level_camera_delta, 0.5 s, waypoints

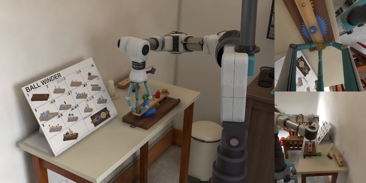R 10 795 1496, 0 100 0, 11 0 -99, 24, tips 0 -18 198, 16 10 199, -15 9 199. Base. Camera 869, 0 43 90, 100 -1 0

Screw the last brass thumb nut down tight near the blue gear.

R500500500500563500507t500497500i503502501m496502501 B500500500
